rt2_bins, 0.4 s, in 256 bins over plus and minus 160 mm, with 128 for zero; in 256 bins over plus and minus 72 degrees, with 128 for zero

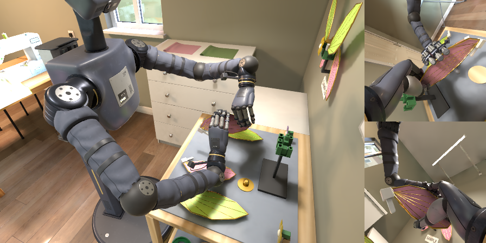R 491 72 976, 18 98 -4, -28 9 96, 88, tips 15 -6 124, 21 98 125, 4 97 125, -13 97 121, -28 95 107. L 573 52 1003, 29 -17 -94, 34 94 -7, 0, tips 15 -37 124, 20 -52 125, 3 -50 125, -12 -48 122, -28 -49 110. Base. Camera 539 -622 1500, -24 77 -60, 96 27 -4

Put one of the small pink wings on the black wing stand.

0 128 128 128 128 128 128 65 128 134 129 127 127 128 128 130 128 128 130 128 128 127 129 128 128 128 128 128 128 255 128 128 128 128 128 128 128 128 128 128 128 128 128 128 128 128 128 128
